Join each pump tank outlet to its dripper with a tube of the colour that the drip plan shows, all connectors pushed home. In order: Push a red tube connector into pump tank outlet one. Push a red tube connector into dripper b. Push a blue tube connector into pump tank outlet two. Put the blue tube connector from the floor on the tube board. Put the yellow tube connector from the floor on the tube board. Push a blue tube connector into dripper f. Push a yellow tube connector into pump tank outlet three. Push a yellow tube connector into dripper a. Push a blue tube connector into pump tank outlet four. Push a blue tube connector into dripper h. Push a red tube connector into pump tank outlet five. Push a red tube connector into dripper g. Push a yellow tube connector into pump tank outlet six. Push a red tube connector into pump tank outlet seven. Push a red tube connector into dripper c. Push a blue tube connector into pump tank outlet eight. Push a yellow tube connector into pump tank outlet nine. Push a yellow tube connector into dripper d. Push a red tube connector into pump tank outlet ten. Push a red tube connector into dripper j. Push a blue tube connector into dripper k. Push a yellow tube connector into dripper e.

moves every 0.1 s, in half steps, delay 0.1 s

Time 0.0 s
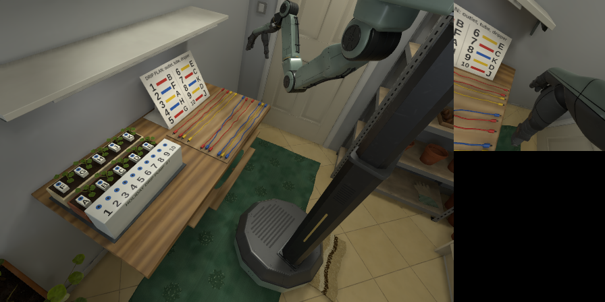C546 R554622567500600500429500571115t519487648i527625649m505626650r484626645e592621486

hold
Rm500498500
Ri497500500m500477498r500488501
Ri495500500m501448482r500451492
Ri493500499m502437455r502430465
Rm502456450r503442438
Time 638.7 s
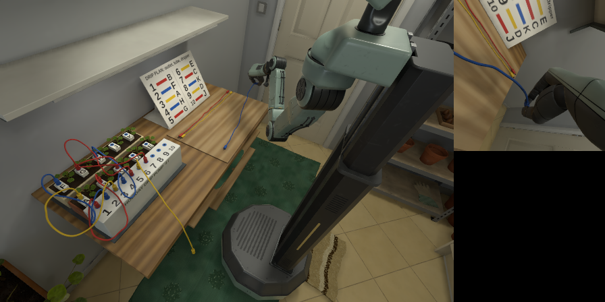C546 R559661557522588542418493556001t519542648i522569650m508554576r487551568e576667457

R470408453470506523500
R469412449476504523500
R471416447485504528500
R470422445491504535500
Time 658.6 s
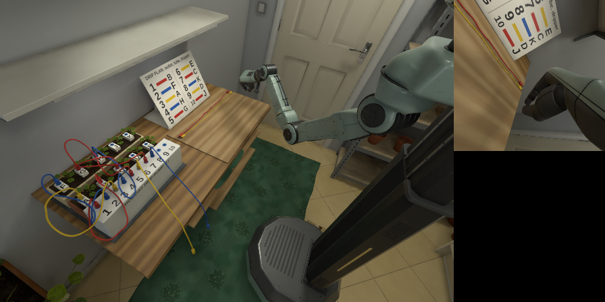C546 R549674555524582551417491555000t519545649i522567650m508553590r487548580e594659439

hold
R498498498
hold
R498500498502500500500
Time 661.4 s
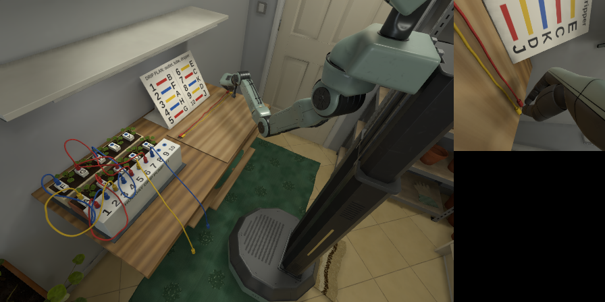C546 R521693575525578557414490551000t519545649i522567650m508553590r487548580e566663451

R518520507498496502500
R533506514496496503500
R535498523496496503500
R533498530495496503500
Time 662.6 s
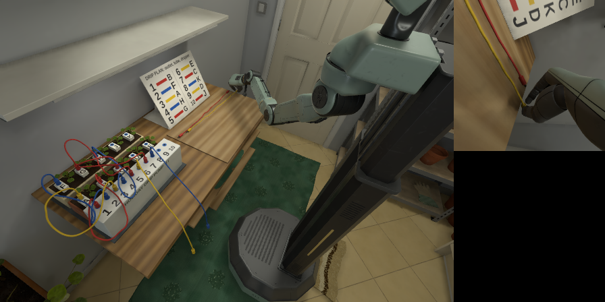C546 R534697588519582554412489547005t519539649i521573650m508553590r487548580e572654464

hold
Rm500499500
hold
R500498500
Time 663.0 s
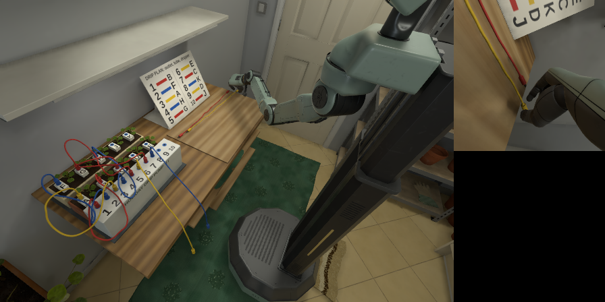C546 R534697589519582554412489547014t519533649i520579650m508553590r487548580e572654464

R500492502
R501488506
hold
hold
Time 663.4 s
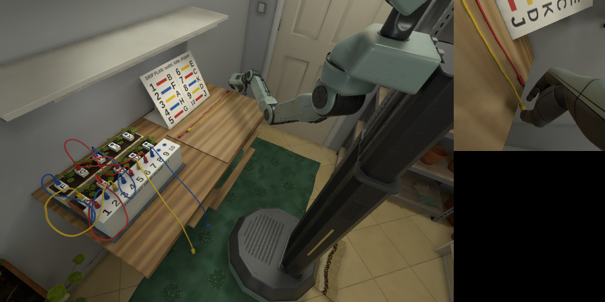C546 R534696589519582554412489547014t519533649i520579650m508552590r487548580e572653465

hold
hold
hold
R500506500508502490500
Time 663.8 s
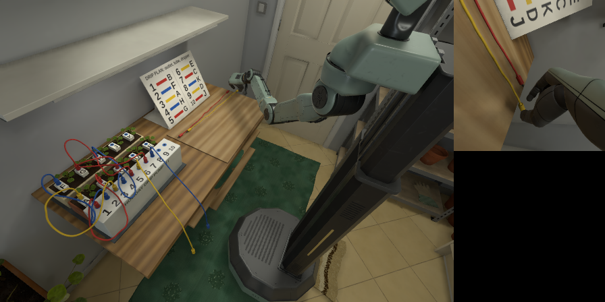C546 R534696589519582554412489547014t519533649i520579650m508552590r487548580e572653465

R498512498519502482500
R495514497522504479500
R495514497522504477500
R496512499522504477500
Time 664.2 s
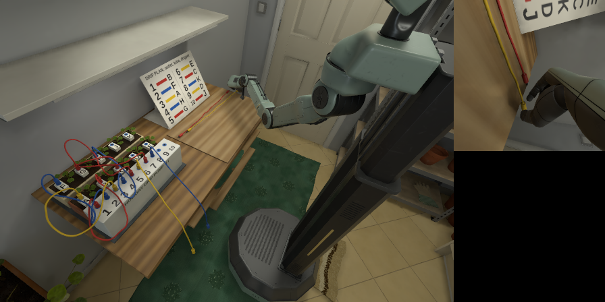C546 R534698590532570564412496548014t519533649i520579650m508552590r487548580e569658459

R498514498520504479500
R498508498514502487500
hold
hold
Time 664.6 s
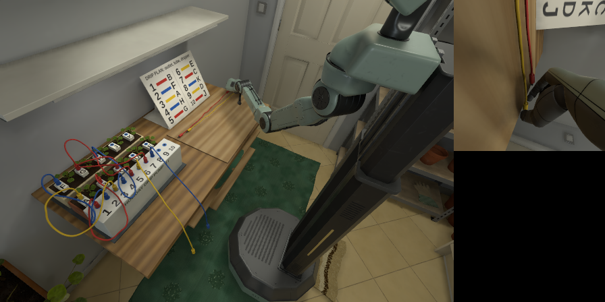C546 R534699590540559570413500549014t519533649i520579650m508552590r487548580e567660456

hold
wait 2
R500504498t500502500i500499500
R499508496t500503500i500498500
Rt500506500i500494500
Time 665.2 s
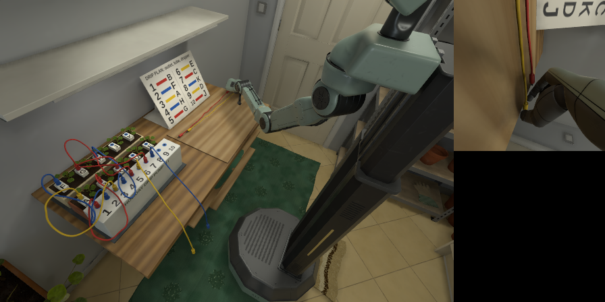C546 R534700589540559570413500549013t519534649i521579650m508552590r487548580e567660456

R500502500t500506500
Rt500505500i501494500
Rt500505500i501494500
Rt500505500i501494500
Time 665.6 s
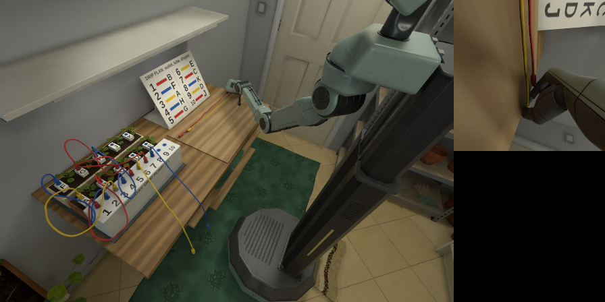C546 R534701589539559570413500549003t520540649i521573651m508552590r487548580e567660456

Rt500501500i500497500
Rt500504498i501494498m500500499r500500499
Rt500507497i501492497m500500496r500500496
Rt501505498i501495498
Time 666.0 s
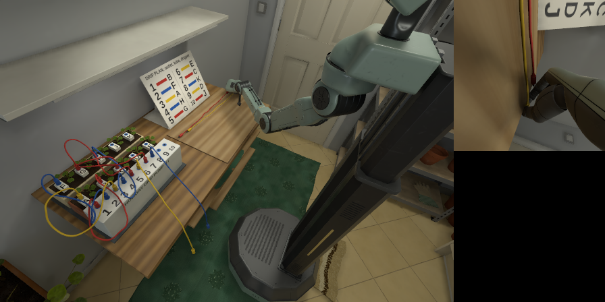C546 R534701589539559570413500549001t519541649i521570651m508552589r487548579e567660456

Ri501497499m500500496r500500496
Rt501504499m500500496r500501497
hold
hold
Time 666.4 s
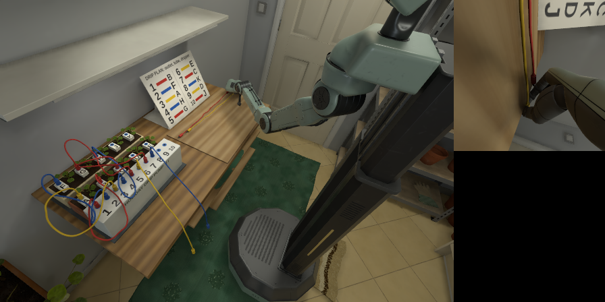C546 R534701589539559570413500549001t520541648i522571650m508552584r487549574e567660456

hold
R500474498495502503500
R499444494487502509500t500506499i500494498m500500499r500500499
R497420484482504514500t501508498i501492497m500501497r500501497
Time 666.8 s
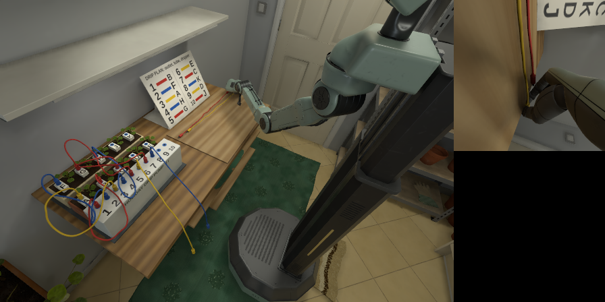C546 R534697589539562568413500550001t520541648i522571650m508552583r487549573e568659457

R494412471475506519500t501509497i501491497m500500496
R493408465472506522500t501511497i502490497r500501497
R492406461472506522500t501512496i502489496m500500497r499501497
R492406459470508523500t501513496i502487496m500501497
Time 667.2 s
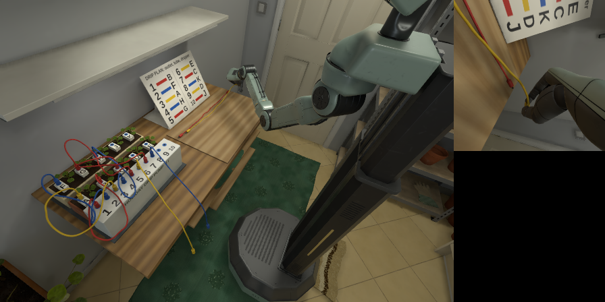C546 R532679582530578554415496553000t520542648i522570650m508553579r487551570e568656460

R491406457470508523500t502514496
R490406453470508523500
R490406449470506523500
R489408445471506520500
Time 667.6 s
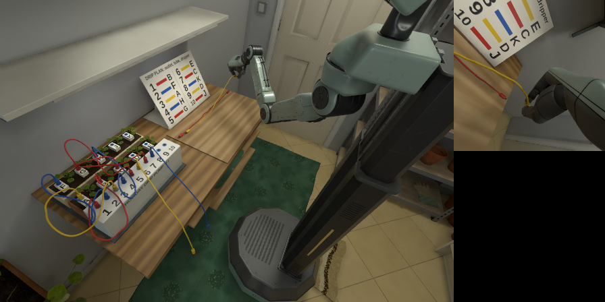C546 R529659570518592534419494559000t520543648i522570650m508554576r486551568e567649467

R488410443473506520500
R488412439475506519500
R489416437475506517500
R489420435477506515500
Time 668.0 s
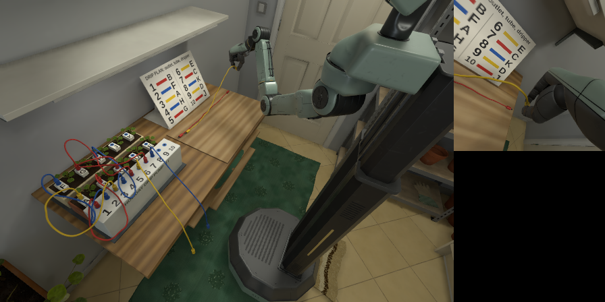C546 R526640556505599517423493563000t520543648i522570650m508554576r486551568e567643472

R488420433479504517500
R488422431484502524500
R492424432490504531500
R493428436491502535500
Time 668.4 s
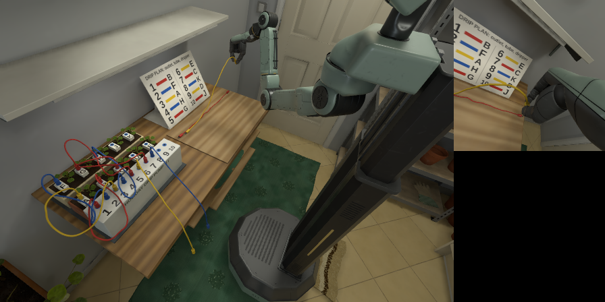C546 R522623541489599505426489566000t520543648i522570650m508554576r486551568e568640475

R493432438489500537500
R493432438485498536500
R491430437481496535500
R491428435478494533500
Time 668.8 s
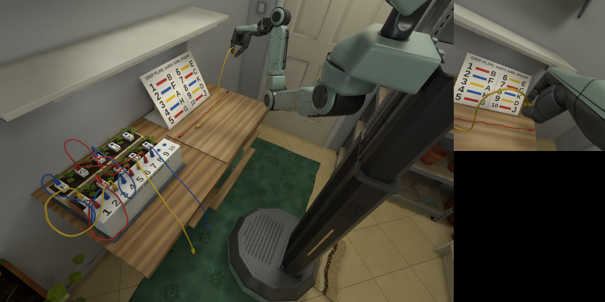C546 R520607527464593497431475568000t520543648i522570650m508554576r486551568e573640476

R490426433477494529500
R488424433475494528500
R486422431472494524500
R486424431471494520500
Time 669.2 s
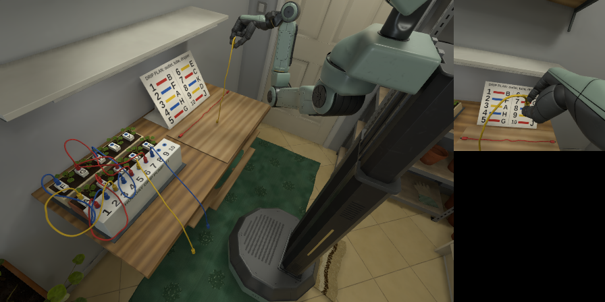C546 R516591511445581481434472570000t520543648i522570650m508554576r486551568e575635479

R487428437475494517500
R492456461484496511500
R497484486
Rt501511497i502488496r500501499
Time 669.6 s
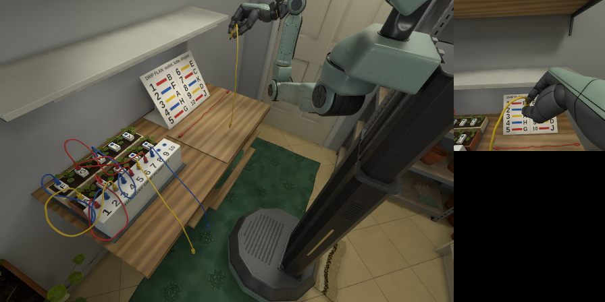C546 R514578500438572468434475571000t520543648i522570650m508554576r486551568e575631481

Rt501507498i501493498m500501499
Rt501505498i501494498
Rm500500501r500499501
Rt501506498
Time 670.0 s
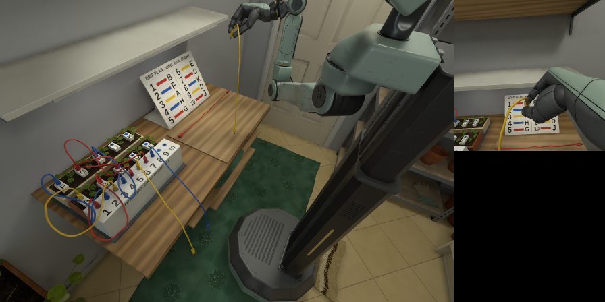C546 R514578500438572467434475571002t519541648i522570650m508555576r486552567e575631481

hold
hold
B499500500
B492500500
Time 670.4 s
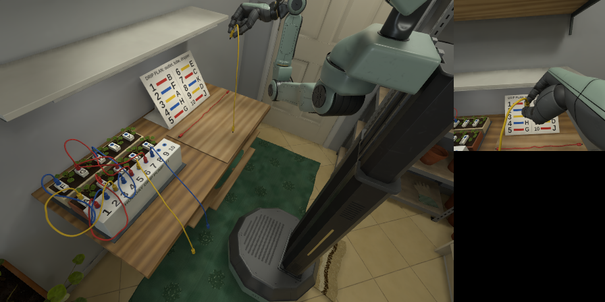C546 R514578500438572467434475571002t519541648i522570650m508554577r486551568e575631481

B479500500
B466500500
B456500500
B451500500
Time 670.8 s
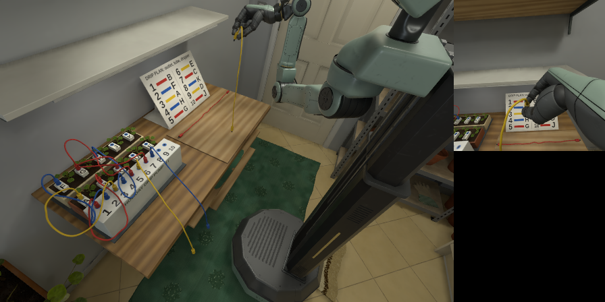C546 R523579495438572467434476571002t519541648i522570650m508554577r486551568e587631475

B450500499
B454500499
B462500500
B473500500
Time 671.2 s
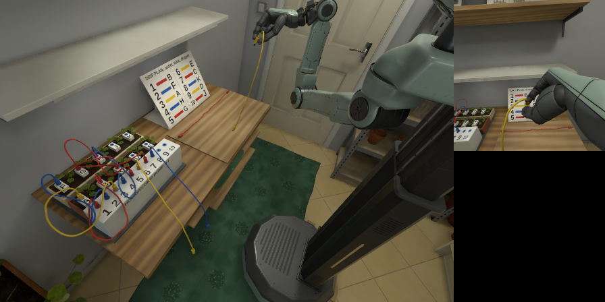C546 R543578485438571468434475571002t519541648i522570650m508554577r486551568e605631465

Rt502507499i500495499m500500501r500500501 B486500500
hold
hold
hold
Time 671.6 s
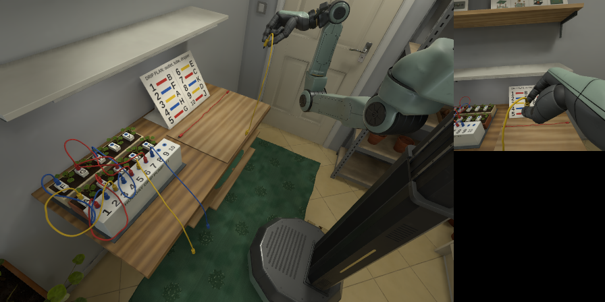C546 R547578482438571468434475571001t520542649i521570650m508554578r486551569e608631464

hold
hold
hold
hold
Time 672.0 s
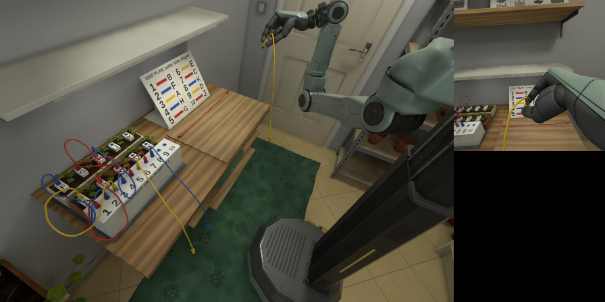C546 R548578482438571468434475571001t520542649i521570651m508554578r486551569e608631464

hold
hold
hold
hold
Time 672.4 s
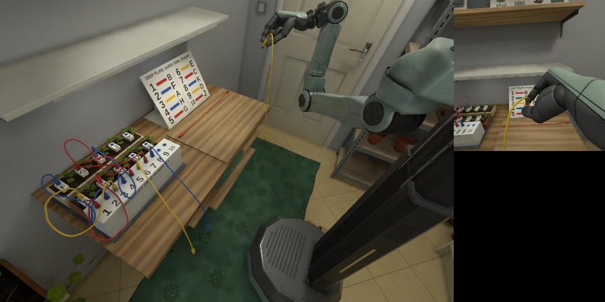C546 R547578483438572468434475571001t520542649i521570651m508554578r486551569e608631464

hold
hold
R496500493
R477498460499498504500
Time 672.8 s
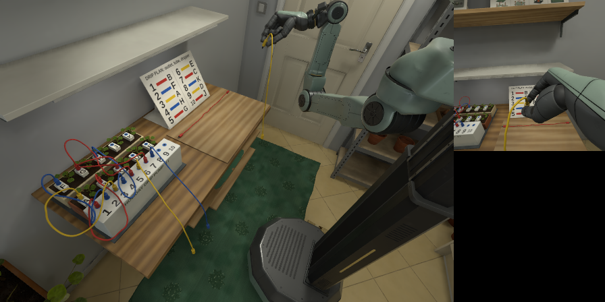C546 R547578482438572468434475571001t520542649i521570651m508554578r486551569e608632464

R458498425499496506500
R448498409499494506500
R448498405497492507500
R452498408495492507500t501507498i501493498
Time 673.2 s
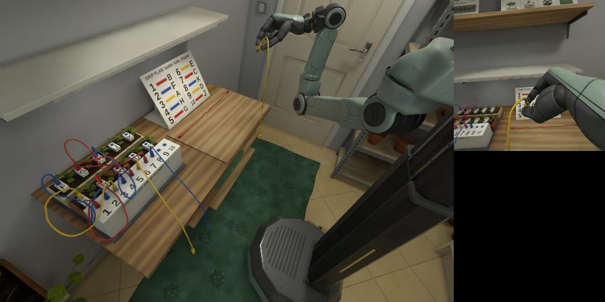C546 R538578466436569465433473569001t520542649i521570651m508554578r486551569e598636459

R457498409493490507500t501508497i501492497m500500499r500500499
R460500406491488506500t501507498i501493498
R462500404491486506500t502506498i501494498
R466500403491486506500t502508498i501493498
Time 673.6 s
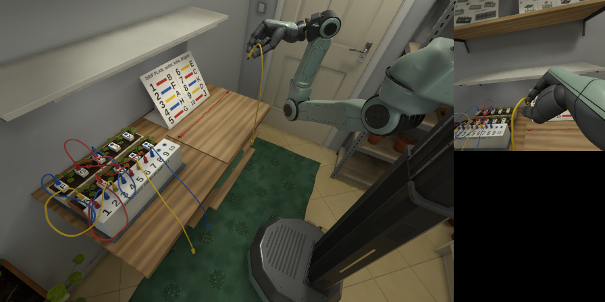C546 R528578445436563457430473566001t520542649i521570650m508554577r486551568e586639452

R473500401491486506500t502507498i501494498
R482500402491486506500t501507498
R486500401489484504500t501508498i501493498
R488504402487476499500t501510497i501492497m500500499
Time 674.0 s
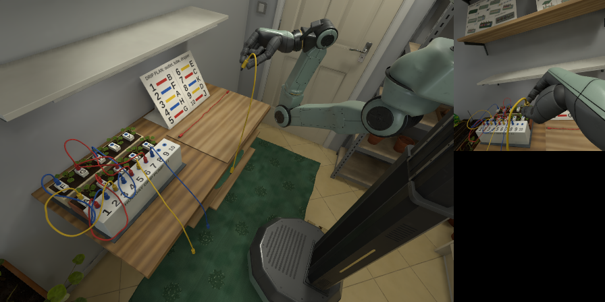C546 R523577422438557446424474560001t520542649i522570650m508554577r486551568e576642444

R487512409487472495500t501508498i501493498
R489530427486474491500t501509497i501492497r500501499
R493548448487480488500t502511497i502490497
R496574472494486489500t502512497i502489497
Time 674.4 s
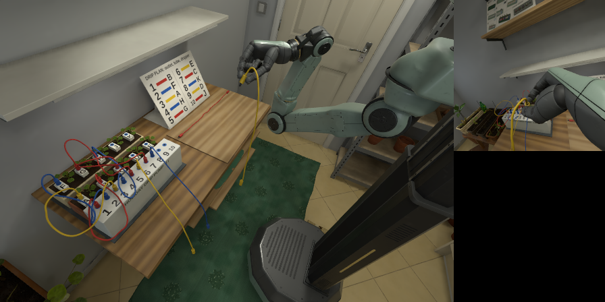C546 R520582403452553430413483547001t520542648i521570650m508554576r486552568e571647435

R498594490498492488500t502511497i501491497
R500602498498496488500t502509497i501492497
R500604500500498488500t502510497i501490497
R498604500503502487500t502512497i502489497
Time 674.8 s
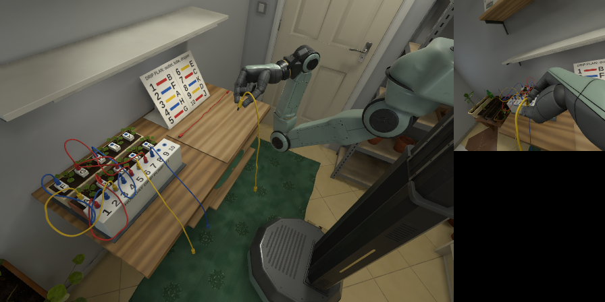C546 R520603400461555426410492542001t520542648i521570650m508554576r486552567e582664421

R496600499505504487500t502513496i502487496
R491584498510504488500t502514496
R485570499512506489500
R475562497514514487500
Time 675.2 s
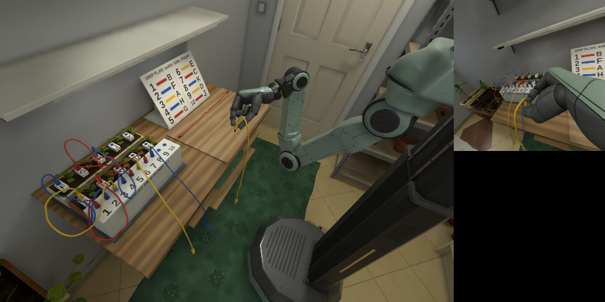C546 R519624400464562430410498544000t520543649i521570650m508554576r486552567e590674408

R464558495513522485500
R458546492516526487500
R453536491520528490500
R454524493523528491500
